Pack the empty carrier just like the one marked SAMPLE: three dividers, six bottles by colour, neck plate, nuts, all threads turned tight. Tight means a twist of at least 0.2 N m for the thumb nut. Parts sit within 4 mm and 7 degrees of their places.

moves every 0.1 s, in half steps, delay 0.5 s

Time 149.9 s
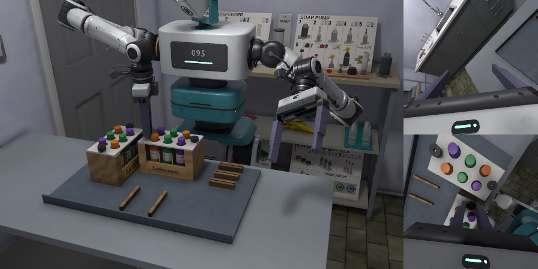C526 R454640540500600500502500600030e396554584 L554621464474557422439553560128e617630552

R500500500498394501500
R500500500498394501500
R500500500500392500500
R500500500500392500500e493518497
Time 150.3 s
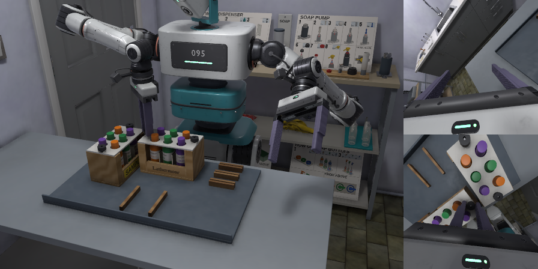C526 R454640540500600500458500591030e394558583 L554621464474557422439553560128e617630552

R500500500500392500500
R500500500500392500500
R500500500500392500500e495516496
R500500500500392500500
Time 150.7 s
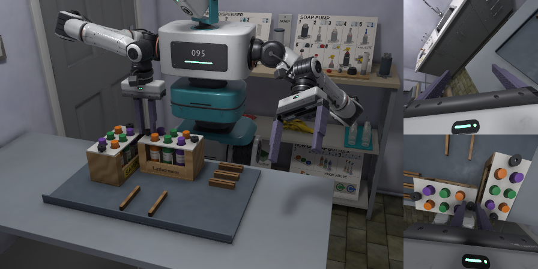C526 R454640540500600500402500521030e392562581 L554621464474557422439553560128e617630552

R500502500500394500500
R500502500499394498500
R500500500500392500500e496510500
R500500500500392500500
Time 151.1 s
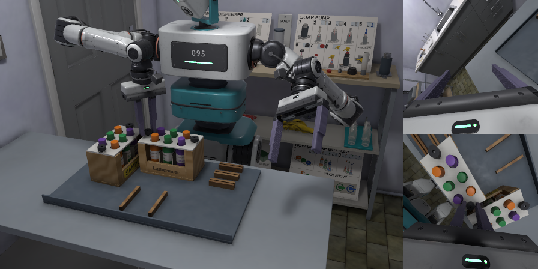C526 R454640540500600500419500442030e391567580 L554621464474557422439553560128e617630552

R500500500500392500500
R500500500500392500500
R501500502500392500500e501512494
R500500500500392500500
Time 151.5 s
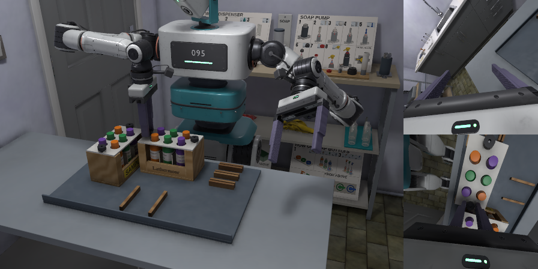C526 R454641540500600500477500403030e390571580 L554621464474557422439553560128e617630552

R500500500500394500500
R500500500500394500500e497508499
R500500500500392500500
R500500500498392501500
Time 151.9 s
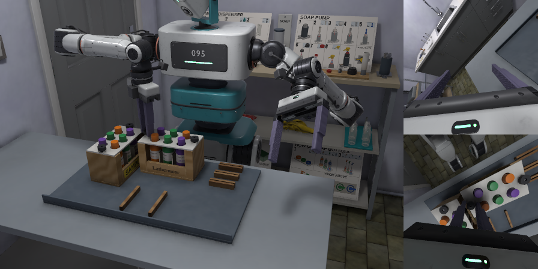C526 R454641540501600500565500424030e389575579 L554621464474557422439553560128e617630552

R500500500498400501471
R500500500500436500500
R500500500500474500500
R500500500500496500500
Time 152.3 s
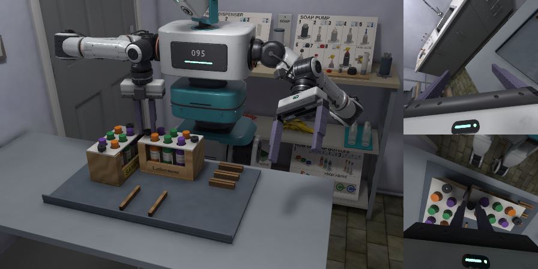C526 R454641540500600501600500496030e389577578 L554621464474557422439553560128e617630552

R500500500500504500500
R500500500500508500500
R500500500500514500500
R500500500500550500500e501490502
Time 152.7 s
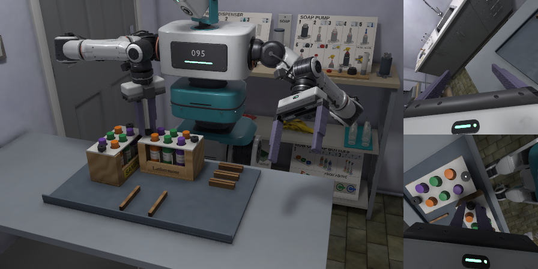C526 R454640540500600500580500560028e389580577 L554621464474557422439553560128e617630552

R500500500500588500500
R500500500500604500500
R500500500500606500500e500484504
R500500500500608500500
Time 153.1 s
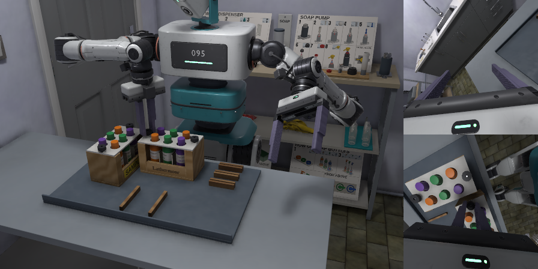C526 R454640540500600500580500560024e389580577 L554621464474557422439553560128e617630552

R500500500500608500500
R500500500500606500500
R500500500502606499500e502482503
R500500500502608499500
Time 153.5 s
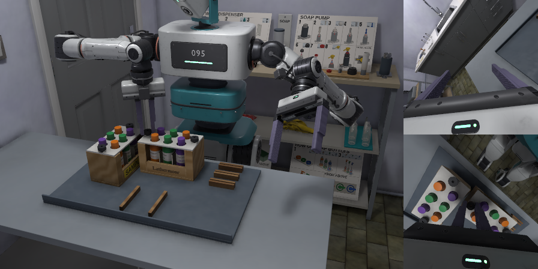C526 R454641540500600500600500508024e389578578 L554621464474557422439553560128e617630552

R500500500500608500500
R500500500500608500500
R500500500502608499500e505482504
R500500500502606499500
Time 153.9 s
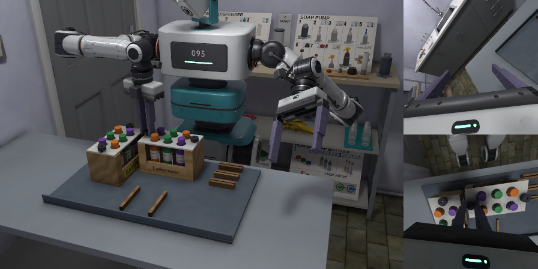C526 R454641540500600500574500432024e389575579 L554621464474557422439553560128e617630552

R500500500502606499500
R500500500502608499500
R500500500502608499500e507480503
R500500500502606499500
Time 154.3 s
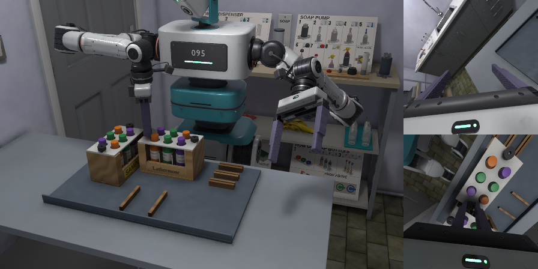C526 R454641540500600500500500400024e390572580 L554621464474557422439553560128e617630552

R500500500502606499500
R500500500502608499500
R499500498502608499500e508478505
R499500498500608500500
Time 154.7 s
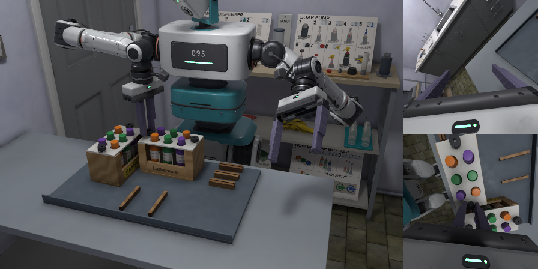C526 R454641540500600500427500432024e390568580 L554621464474557422439553560128e617630552

R499500498500608500500
R499500498500606500500
R499502498500606500500e510476505
R500500500500608500500
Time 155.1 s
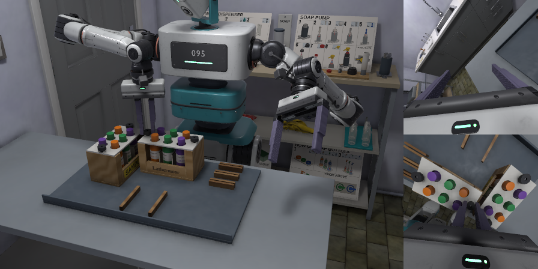C526 R454641540500600500400500508024e392564581 L554621464474557422439553560128e617630552

R500500500501600502510
R500500500500560500505
R500500500500520500500
hold
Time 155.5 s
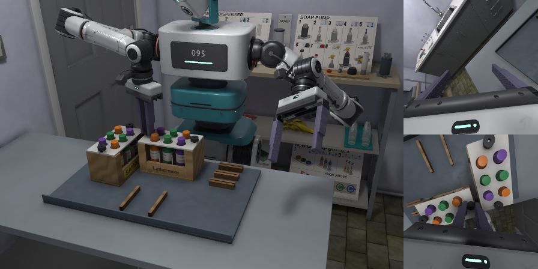C526 R454641540500600500438500578024e393559582 L554621464474557422439553560128e617630552

hold
hold
hold
hold
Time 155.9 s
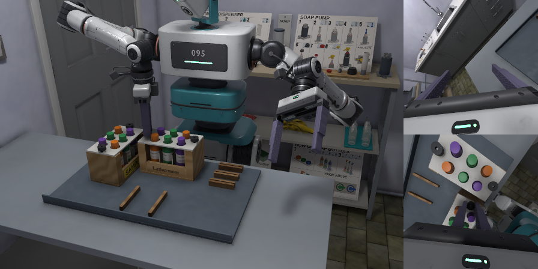C526 R454641540500600500500500600024e395555583 L554621464474557422439553560128e617630552

hold
R500500500500456500500
R500500500500412500500
R499500498500396500500e492518495
R500502500500396500500
R500500500499396498500
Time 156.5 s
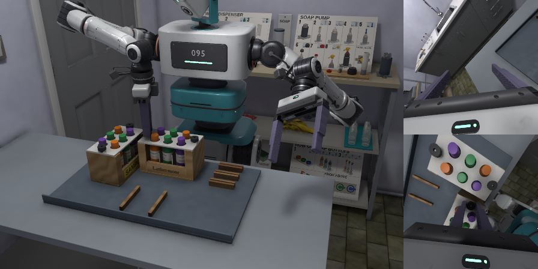C526 R454641540500600500502500600029e395555583 L554621464474557422439553560128e617630552

R500500500499396498500
R500500500500396500500
R500500500498394501500e495514496
R500500500498396501500
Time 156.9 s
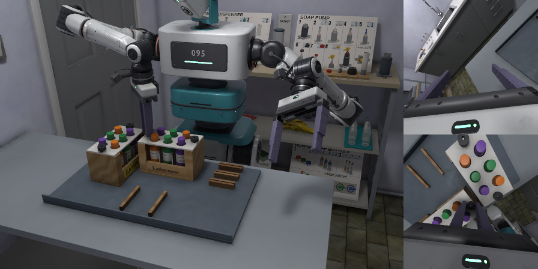C526 R454641540500600500450500587029e394558582 L554621464474557422439553560128e617630552

R500500500500396500500
R499500498500396500500
R500500500499396498500e494516499
R501500502499396498500
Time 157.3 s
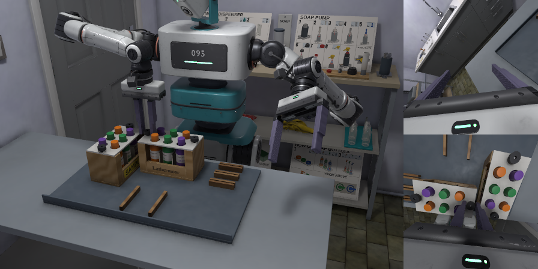C526 R454641540500600500403500525029e392563581 L554621464474557422439553560128e617630552

R500500500500396500500
R500502500500396500500
R500502500500396500500e501514494
R500500500500394500500
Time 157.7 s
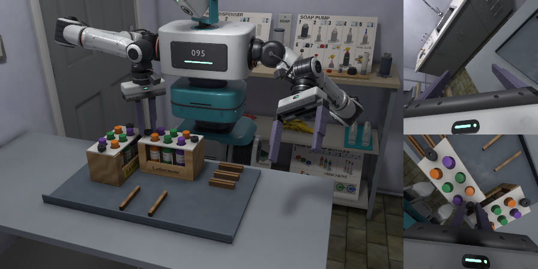C526 R454641540500600500415500447029e391567580 L554621464474557422439553560128e617630552

R500500500500394500500
R500500500500396500500e497508499
R500500500500396500500
R500498500498396501500
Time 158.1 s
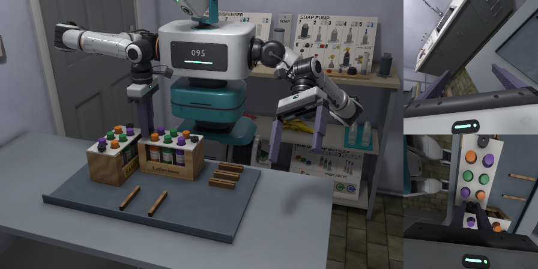C526 R454641540501600500479500402029e390571580 L554621464474557422439553560128e617630552

R500500500498396501500
R500502500500396500500
R500500500500396500500e499508498
R500500500500396500500
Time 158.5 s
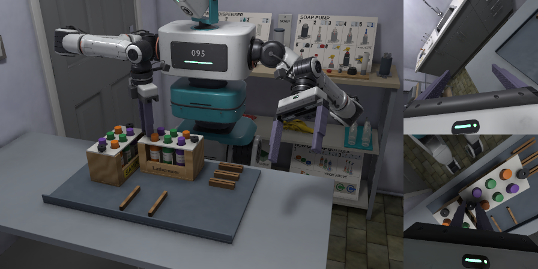C526 R454641540501600501556500417029e389574579 L554621464474557422439553560128e617630552

R500500500500402500471
R500500500500436500500
R500500500500476500500
hold
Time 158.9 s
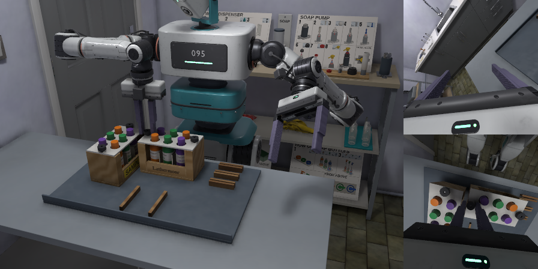C526 R454641540500600500598500483029e389577578 L554621464474557422439553560128e617630552

R500500500500504500500
R500500500500508500500
R500500500500514500500
R500500500500548500500
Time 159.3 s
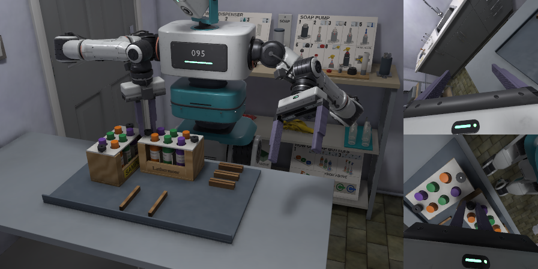C526 R454641540500600500589499545029e389580578 L554621464474557422439553560128e617630552

R500500500500584500500e503488501
R500500500500600500500
R500500500500602500500e502484503
R500500500500602500500
